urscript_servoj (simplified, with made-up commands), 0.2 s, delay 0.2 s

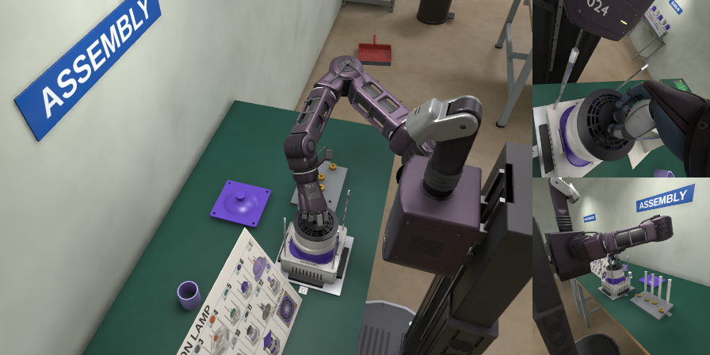R joints 105 41 -105 128 126 -55 -54, 300 -23 191, 1 -1 -100, -61 80 -1, 29, tips 13 18 104, 20 60 105, 5 60 105, -8 34 53, -18 33 47. Torso joints 645. Base. Camera 169 662 1124, 24 -62 -74, -95 -32 -3
servoj([1.8371, 0.7141, -1.8255, 2.2298, 2.1928, -0.9562, -0.9487])
rq_move(162)
set_thumb([0.013, 0.018, 0.104])
set_index([0.020, 0.060, 0.105])
set_middle([0.005, 0.060, 0.105])
set_ring([-0.008, 0.034, 0.053])
set_little([-0.018, 0.033, 0.047])
set_torso([0.645])
set_base([0.000, 0.000, 0.0000])

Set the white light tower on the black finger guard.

servoj([1.9299, 0.7356, -1.7503, 2.2205, 2.2916, -1.0060, -0.8676])
rq_move(117)
set_thumb([0.013, 0.012, 0.104])
set_index([0.020, 0.067, 0.105])
set_middle([0.005, 0.067, 0.105])
set_ring([-0.008, 0.034, 0.054])
set_little([-0.018, 0.033, 0.048])
set_torso([0.646])
set_base([0.000, 0.000, -0.0002])
